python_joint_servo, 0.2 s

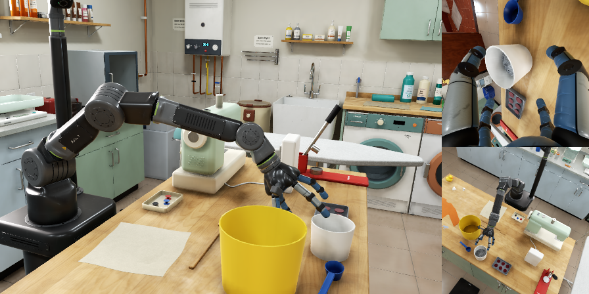R joints 13 46 35 66 141 -37 66, 781 84 102, 64 7 -77, -62 64 -45, 137, tips 0 -76 151, 77 0 148, 0 77 148, -77 0 148. Camera 869 -849 529, -32 91 -27, 94 34 3
arm.servo_j([0.231, 0.811, 0.607, 1.144, 2.458, -0.641, 1.153])
arm.gripper.move(0.137)
arm.move_thumb(0.000, -0.076, 0.151)
arm.move_index(0.077, 0.000, 0.148)
arm.move_middle(0.000, 0.077, 0.148)
arm.move_ring(-0.077, 0.000, 0.148)

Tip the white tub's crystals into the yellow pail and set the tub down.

arm.gripper.move(0.150)
arm.move_thumb(0.000, -0.086, 0.147)
arm.move_index(0.086, 0.000, 0.147)
arm.move_middle(0.000, 0.086, 0.147)
arm.move_ring(-0.086, 0.000, 0.147)
